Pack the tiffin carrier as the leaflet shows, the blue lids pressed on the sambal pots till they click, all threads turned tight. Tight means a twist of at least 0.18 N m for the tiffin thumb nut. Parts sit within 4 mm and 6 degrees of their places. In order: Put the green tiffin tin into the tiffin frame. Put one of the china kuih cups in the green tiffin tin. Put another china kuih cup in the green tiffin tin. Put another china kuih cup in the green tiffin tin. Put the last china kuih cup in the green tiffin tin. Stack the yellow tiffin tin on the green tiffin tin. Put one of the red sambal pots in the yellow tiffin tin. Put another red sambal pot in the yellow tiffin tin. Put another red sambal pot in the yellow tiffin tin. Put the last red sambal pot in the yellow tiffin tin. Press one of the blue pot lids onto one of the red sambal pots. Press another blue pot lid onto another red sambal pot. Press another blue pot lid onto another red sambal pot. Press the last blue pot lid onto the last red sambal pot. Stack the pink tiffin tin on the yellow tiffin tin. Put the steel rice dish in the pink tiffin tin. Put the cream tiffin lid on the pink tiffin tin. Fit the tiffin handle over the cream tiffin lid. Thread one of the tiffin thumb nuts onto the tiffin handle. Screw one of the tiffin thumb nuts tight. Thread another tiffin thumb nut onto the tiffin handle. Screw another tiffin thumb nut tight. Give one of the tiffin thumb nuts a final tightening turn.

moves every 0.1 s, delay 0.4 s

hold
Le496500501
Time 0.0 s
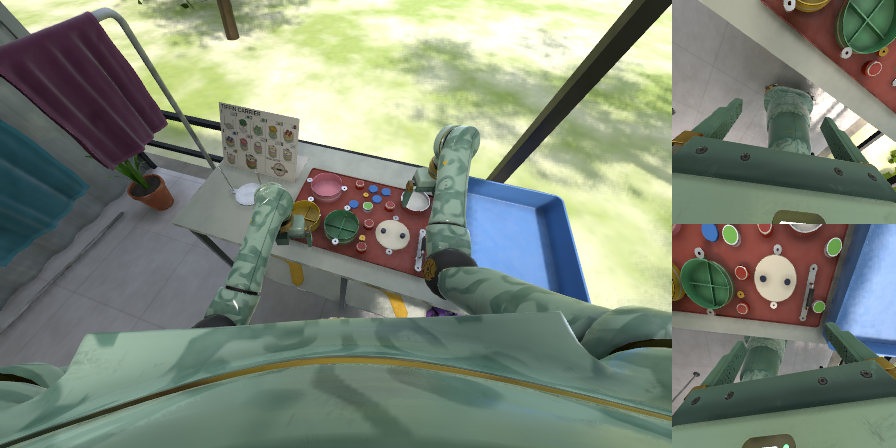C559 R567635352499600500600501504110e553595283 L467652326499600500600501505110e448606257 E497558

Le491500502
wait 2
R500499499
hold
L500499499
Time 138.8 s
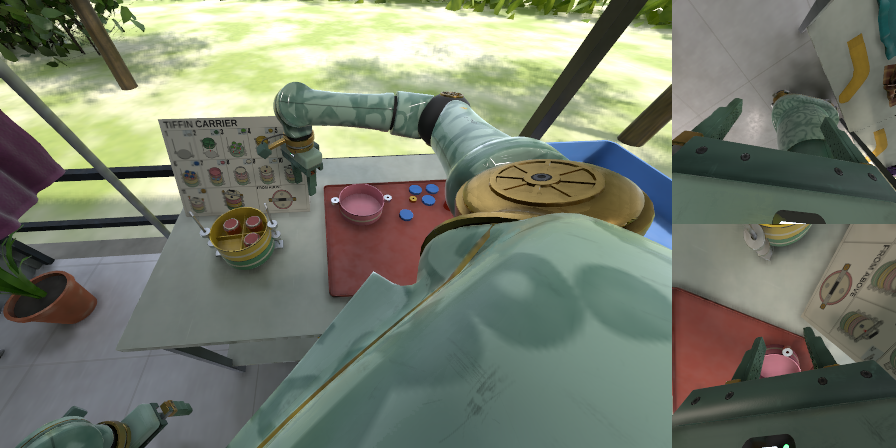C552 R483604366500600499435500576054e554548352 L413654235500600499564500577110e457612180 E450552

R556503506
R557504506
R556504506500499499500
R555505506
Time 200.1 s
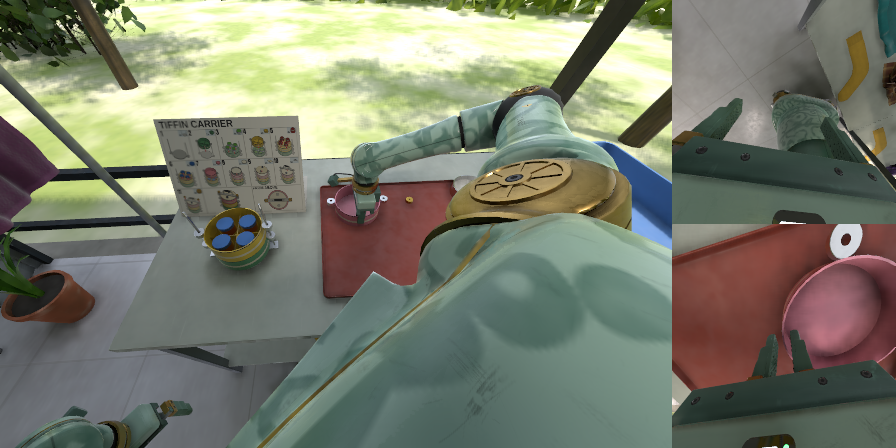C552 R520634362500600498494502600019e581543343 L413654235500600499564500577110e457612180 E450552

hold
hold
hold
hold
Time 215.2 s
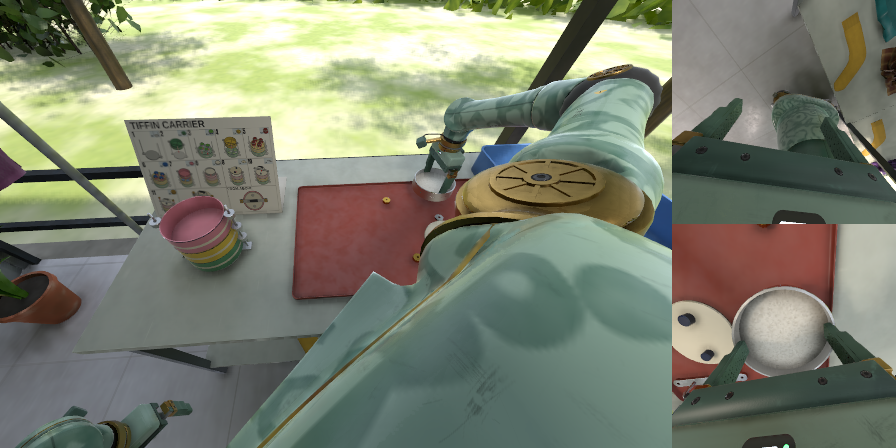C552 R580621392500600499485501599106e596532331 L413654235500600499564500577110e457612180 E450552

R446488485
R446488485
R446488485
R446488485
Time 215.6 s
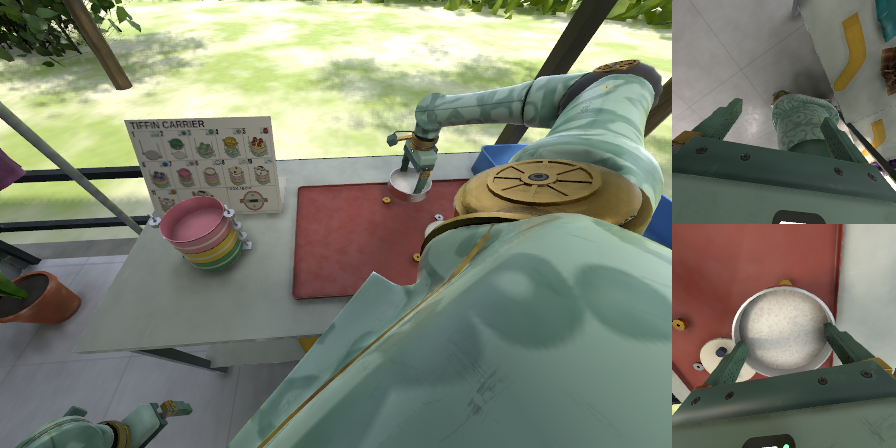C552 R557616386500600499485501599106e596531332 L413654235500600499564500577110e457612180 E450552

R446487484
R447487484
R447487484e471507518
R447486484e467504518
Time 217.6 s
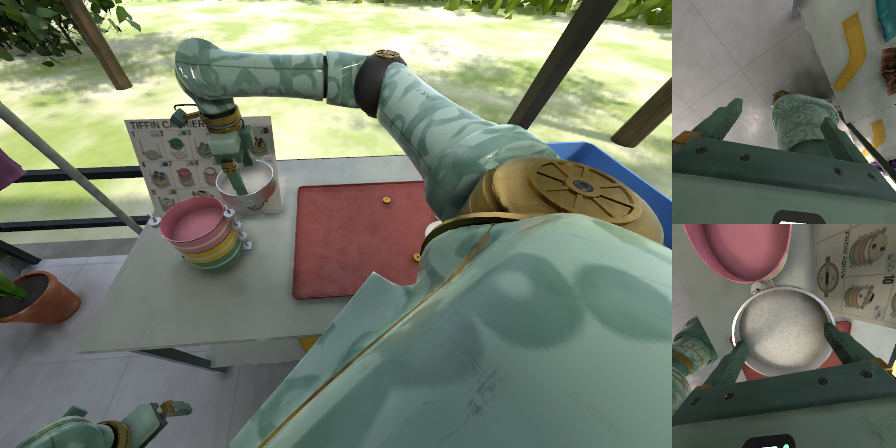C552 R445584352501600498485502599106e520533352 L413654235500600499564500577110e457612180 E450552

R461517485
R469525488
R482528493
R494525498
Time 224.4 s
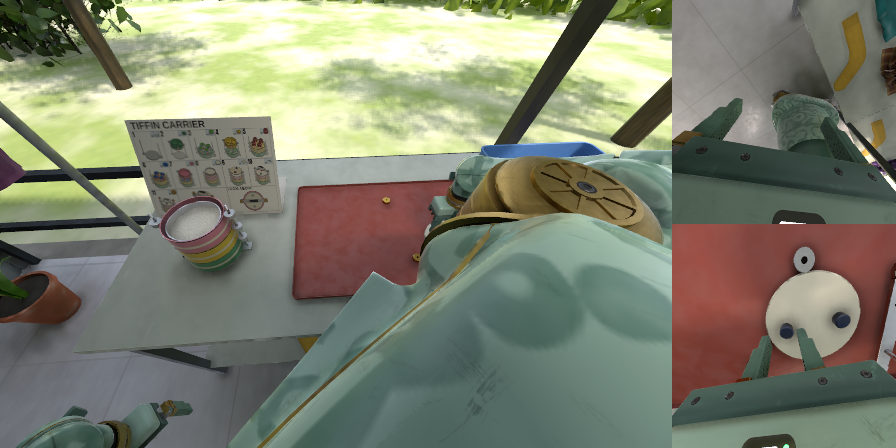C552 R578632348499600499600501508037e615540298 L413654235500600499564500577110e457612180 E450552

R503515497
R502516498
R501513500
R500510500e499508501
R500508500e499506501
hold
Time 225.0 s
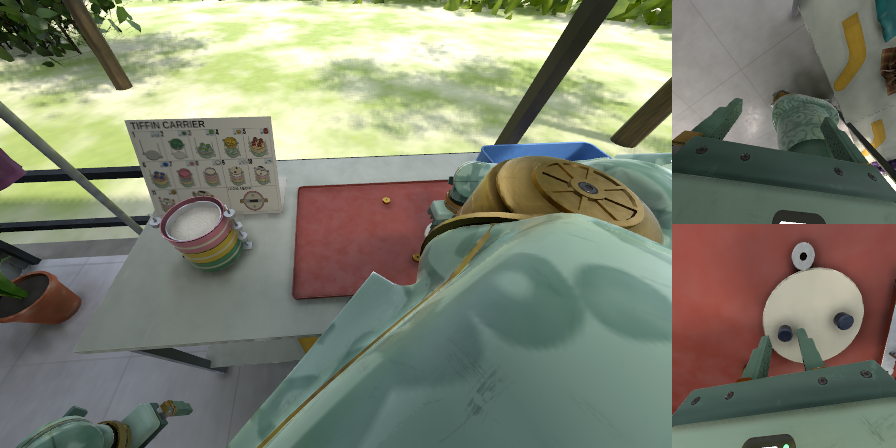C552 R579636348500600500600500507037e615540299 L413654235500600499564500577110e457612180 E450552

R500501500
hold
R500500500501500500476
hold
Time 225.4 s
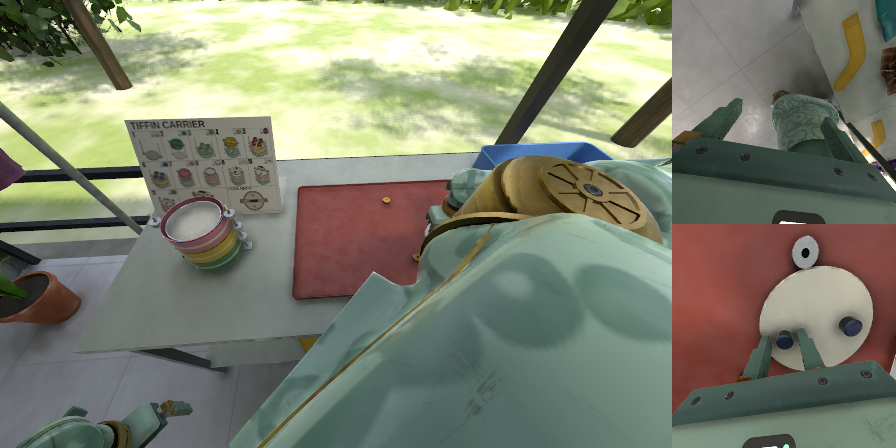C552 R579640348500600500600500507037e614543300 L413654235500600499564500577110e457612180 E450552

R500499499500500500500
hold
hold
hold
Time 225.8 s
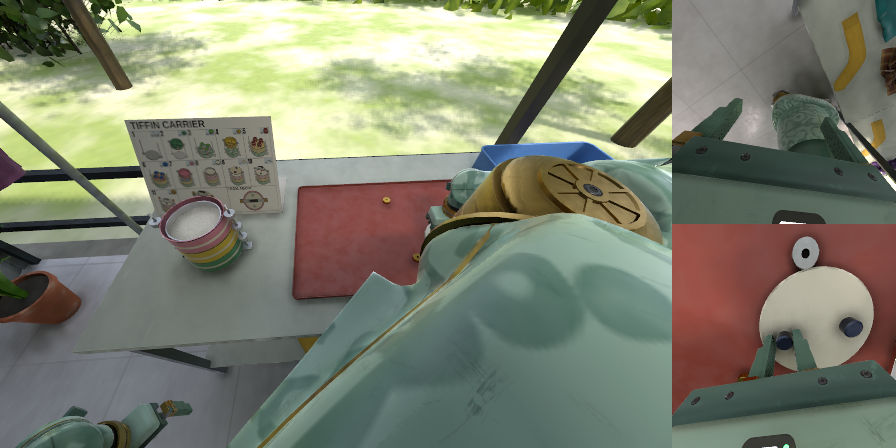C552 R579640348500600501600499507021e614543300 L413654235500600499564500577110e457612180 E450552

R500489500
R498479500
R489476498500497499500e502491497
R478477497500494499500e499494504
R464478497500491500500e495494515
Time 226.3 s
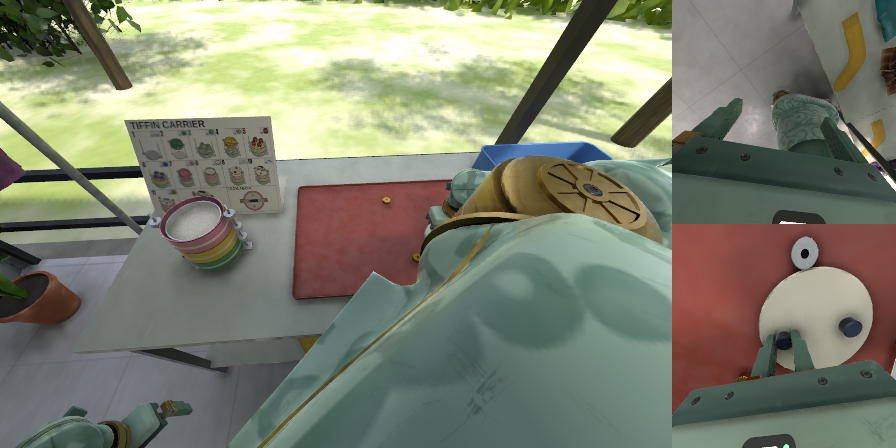C552 R579639347500600500600500507021e614543300 L413654235500600499564500577110e457612180 E450552

R455479496499488500500e492496523
R449481495499487500500
R447483494500487501500
R447484493500486501500
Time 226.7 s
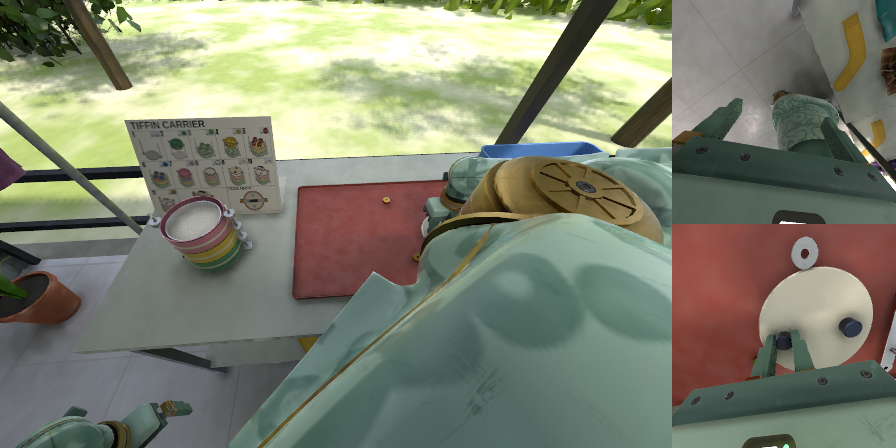C552 R573629347501600501599499513021e615539299 L413654235500600499564500577110e457612180 E450552

R448484494500486500500
R448483494500487500500
R448482494500487500500
R448481494500486500500
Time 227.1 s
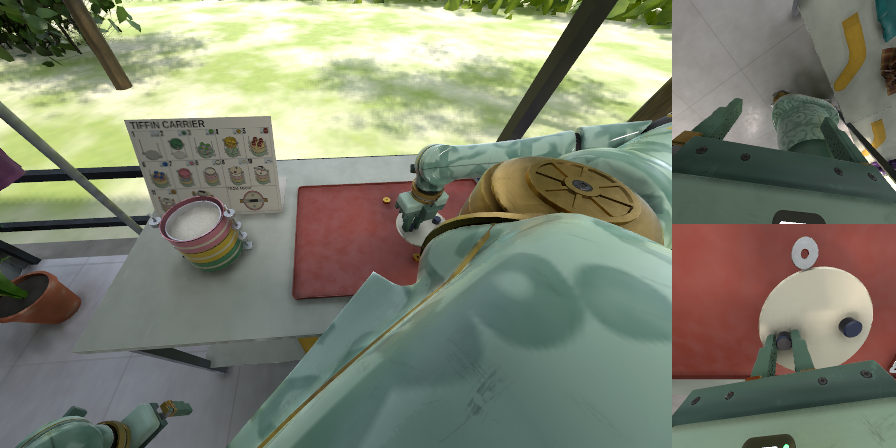C552 R551622345500600500595499531021e610537312 L413654235500600499564500577110e457612180 E450552

R449480494499486501500
R449479494499487501500
R450478494500487500500
R450478494500487500500e451490528
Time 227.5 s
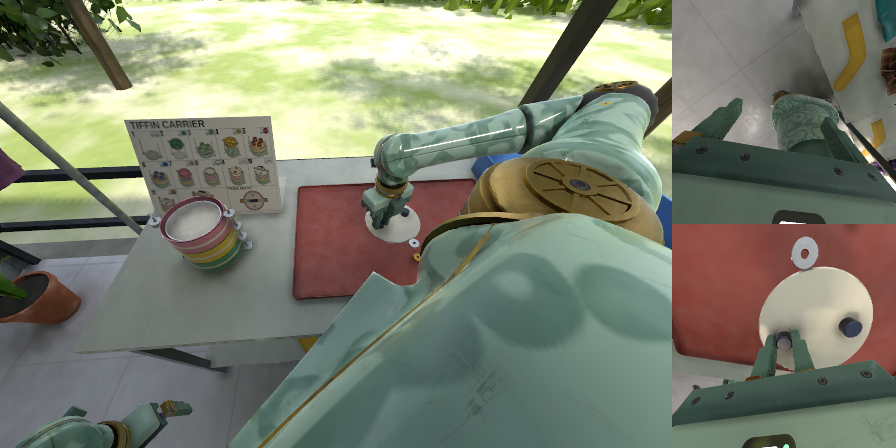C552 R528615342501600500587499550021e598536329 L413654235500600499564500577110e457612180 E450552

R450477494500487501500
R451475495500487501500
R451475494500487500500
R451475494500487500500
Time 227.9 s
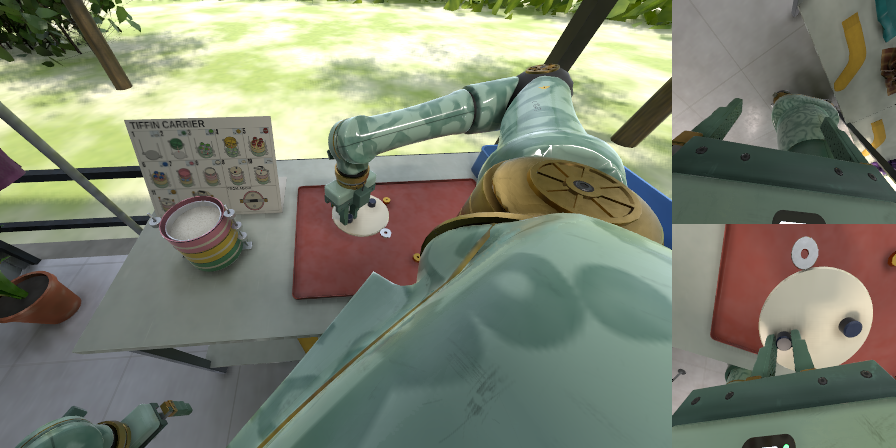C552 R507606339501600499575500566021e580536344 L413654235500600499564500577110e457612180 E450552

R451476494500487500500
R450476494501487501500
R450478493501486501500
R450480494500485501500
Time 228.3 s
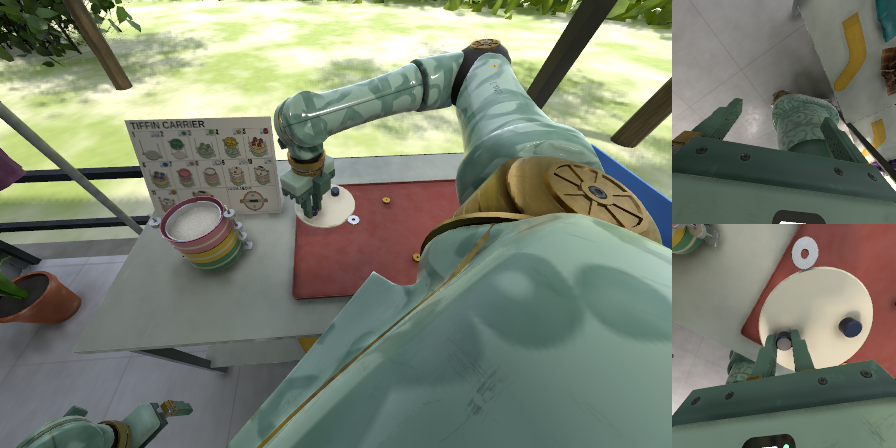C552 R485596337501600499561500580021e558530352 L413654235500600499564500577110e457612180 E450552

R449481494500485501500
R448483494500484501500
R448486494501483501500
R448490494501483501500
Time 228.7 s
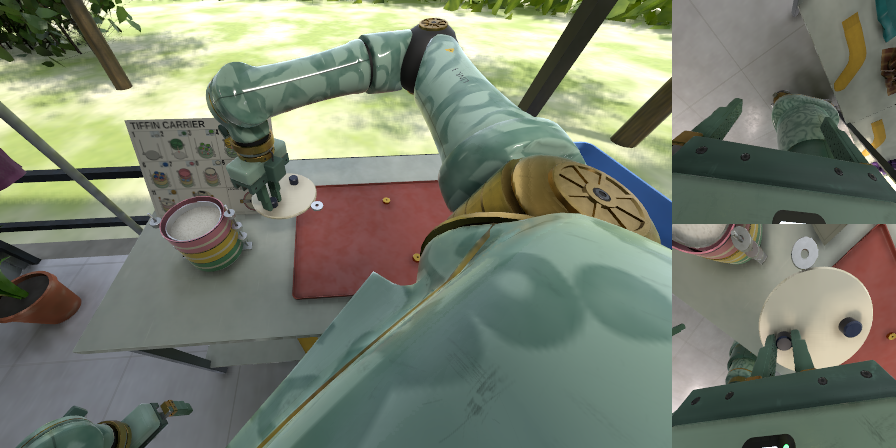C552 R464587335501600499543501590021e536525354 L413654235500600499564500577110e457612180 E450552

R447492494501482501500
R447495495501482501500
R449497495501482501500
R459503496501486501500
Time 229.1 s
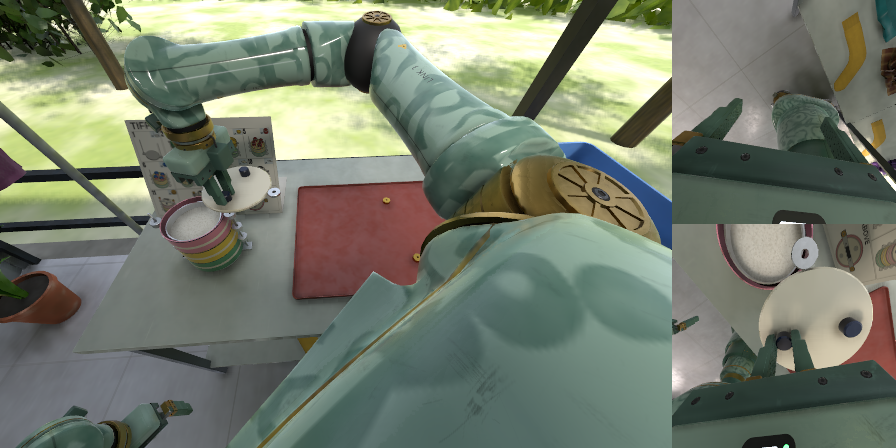C552 R441580332500600498519502598021e515522349 L413654235500600499564500577110e457612180 E450552

R471508498501490501500
R485515500501495501500
R496518501
R501513502500500500500
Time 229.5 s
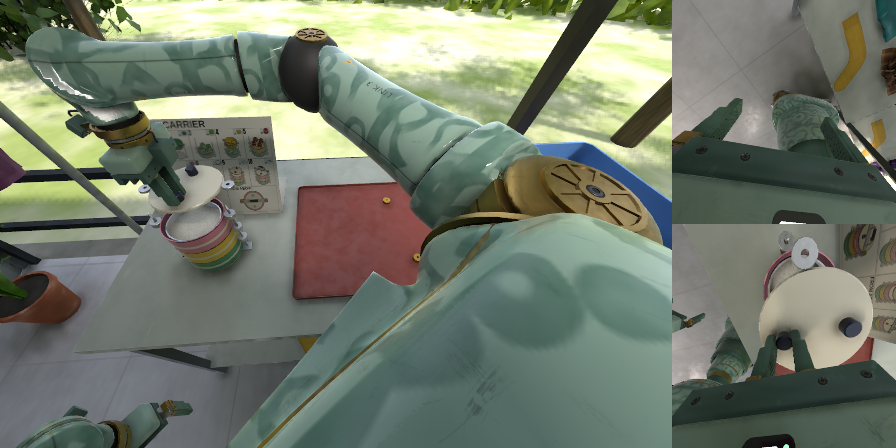C552 R419578329500600498493502600021e493525338 L413654235500600499564500577110e457612180 E450552

hold
hold
R501499500501500500500
hold
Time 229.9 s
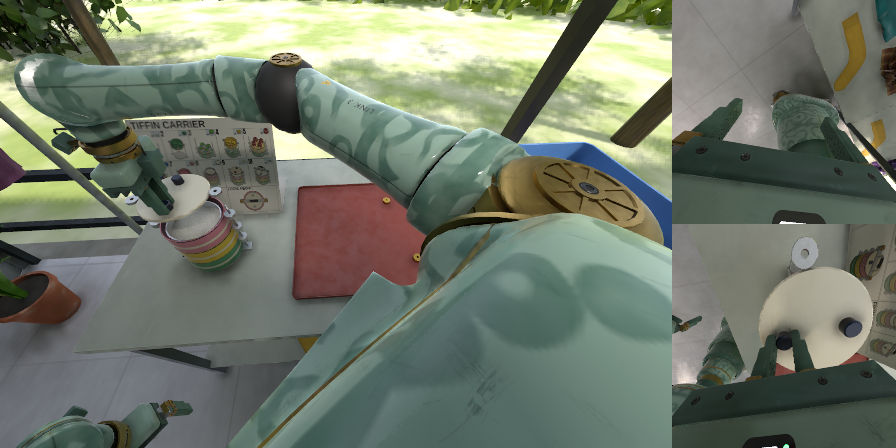C552 R413585328500600498486502599021e486529332 L413654235500600499564500577110e457612180 E450552

R500501500
R500510500
R499519499501501500500
R499518499
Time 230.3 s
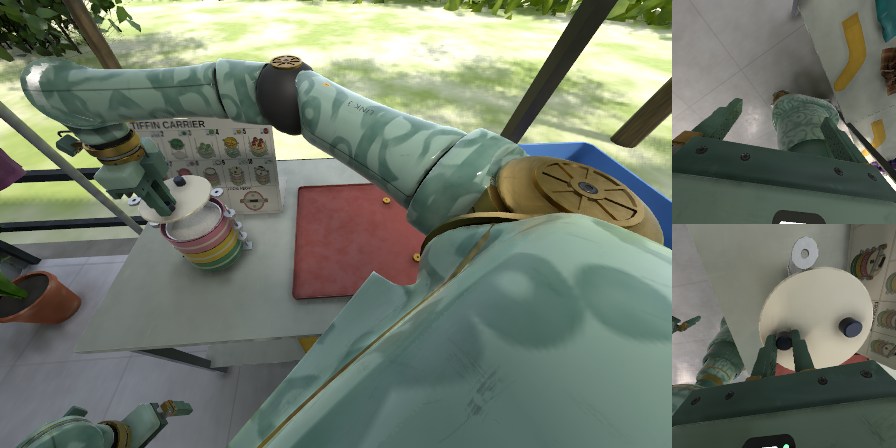C552 R413585329500600498486502599021e486530332 L413654235500600499564500577110e457612180 E450552

R500513500
R501508500
R501506500
R501505500
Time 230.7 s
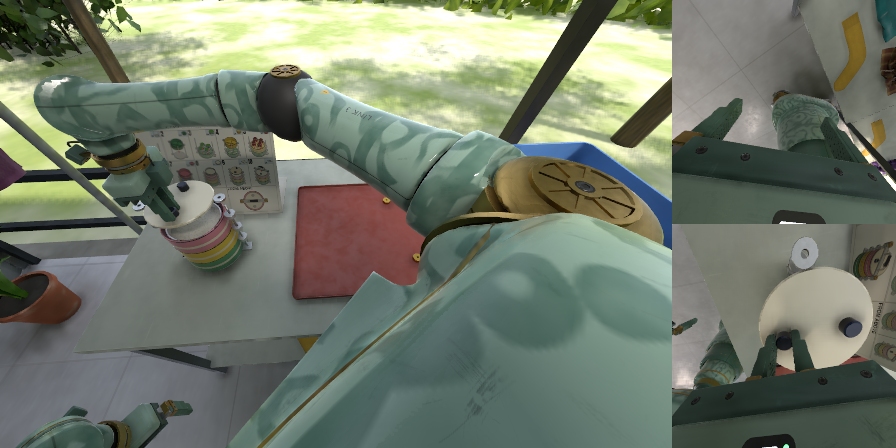C552 R413591329500600499487501599021e485533332 L413654235500600499564500577110e457612180 E450552

R500504500
R500504500
R500505500
R500506500
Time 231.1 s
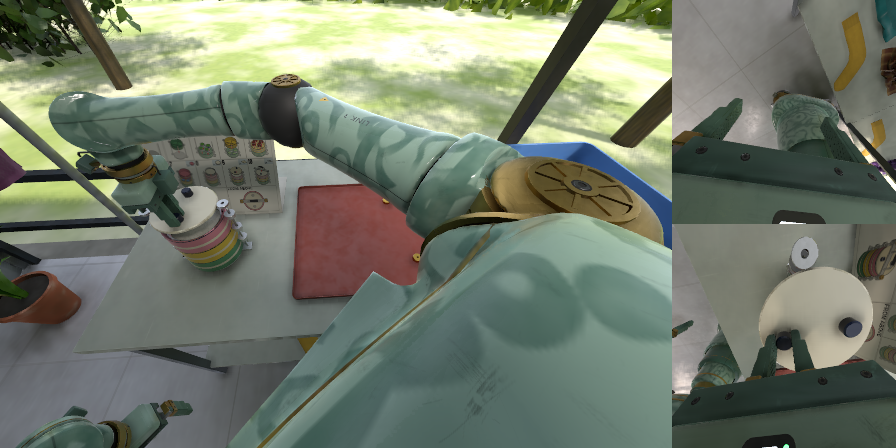C552 R413595329500600499487501599021e485535332 L413654235500600499564500577110e457612180 E450552

hold
hold
R500504500
hold
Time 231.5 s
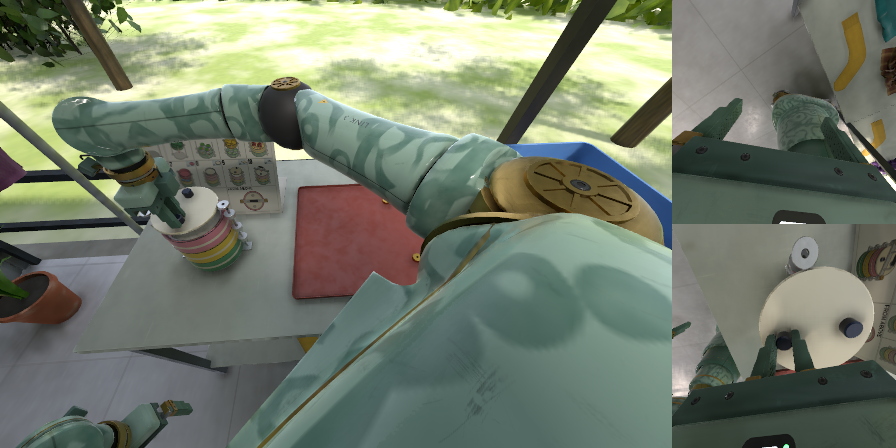C552 R412596329499600500487500599021e485536332 L413654235500600499564500577110e457612180 E450552

R500501500
R501498500
R501493500498499499500
R501487499498499499500
R501485499498499499500
R501486499498500499500
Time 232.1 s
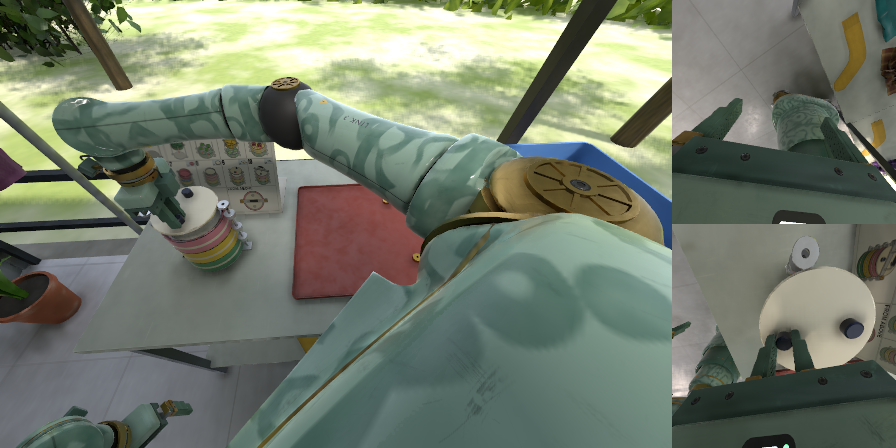C552 R412596329500600500487500599021e485536332 L413654235500600499564500577110e457612180 E450552

R500492499498500500500
R500496500
hold
hold
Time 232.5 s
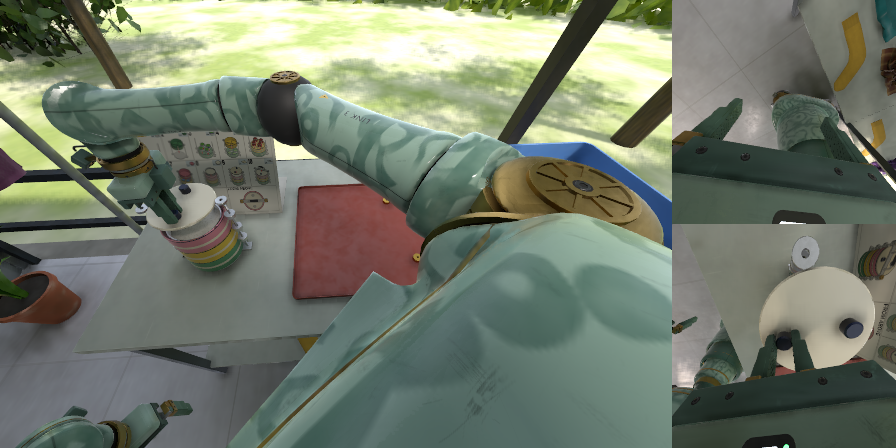C552 R413591329501600496486504599021e485534332 L413654235500600499564500577110e457612180 E450552

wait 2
R500507500502500500500
R500514501503499500500
R501512500
R501506500501500501500
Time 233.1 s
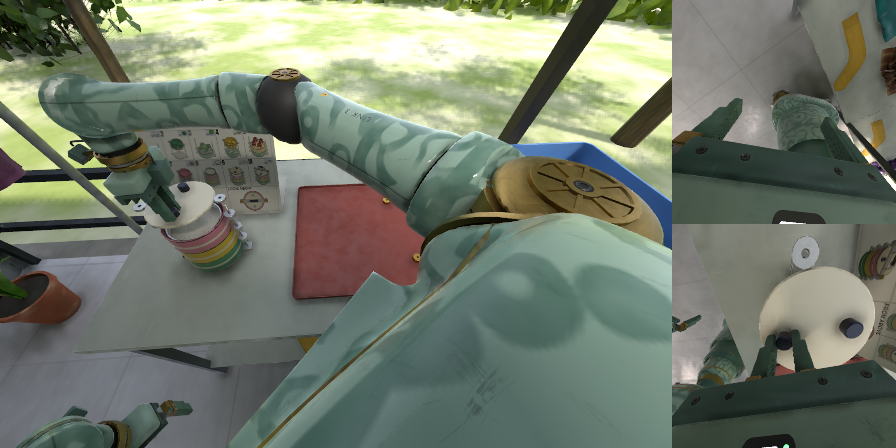C552 R413590329501600495486505599021e485533332 L413654235500600499564500577110e457612180 E450552

R501503500
R500504500
R500505500
R500505500
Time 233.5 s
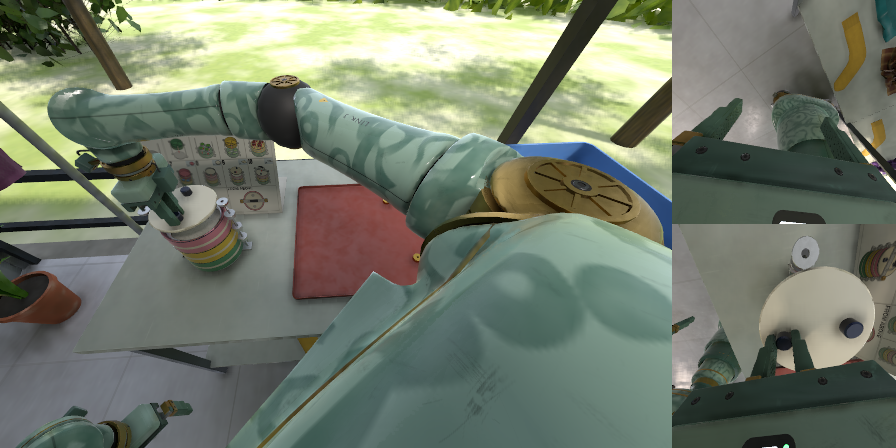C552 R413594329501600497485503599021e485536331 L413654235500600499564500577110e457612180 E450552

hold
hold
hold
R500502499
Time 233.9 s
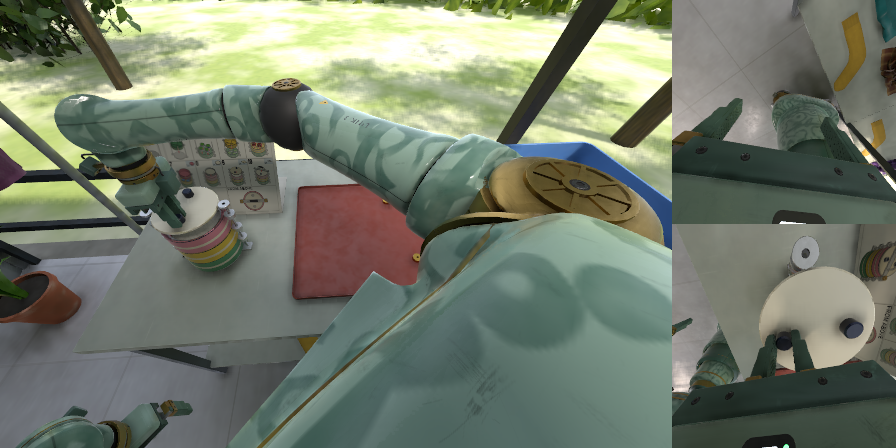C552 R413595329500600498485502599021e485537332 L413654235500600499564500577110e457612180 E450552

R500505499
R501508500
R501508500e498501500
R501509500
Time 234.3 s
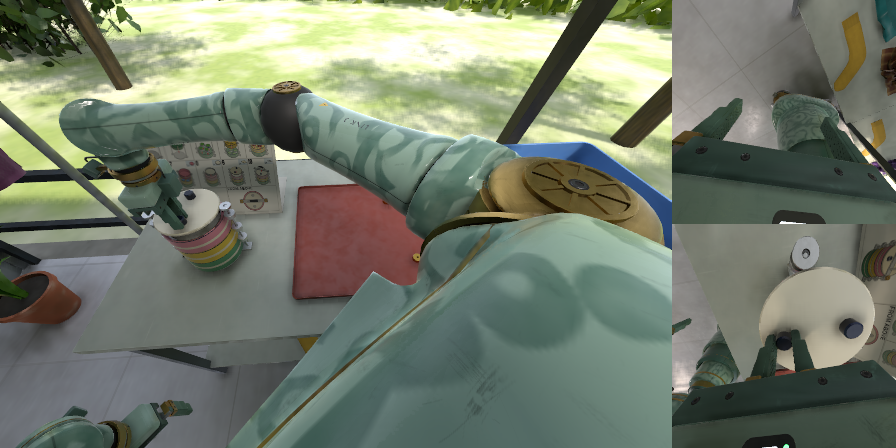C552 R413597329501600498485502599021e485537332 L413654235500600499564500577110e457612180 E450552

R501512500499500499500
hold
R499505501
hold
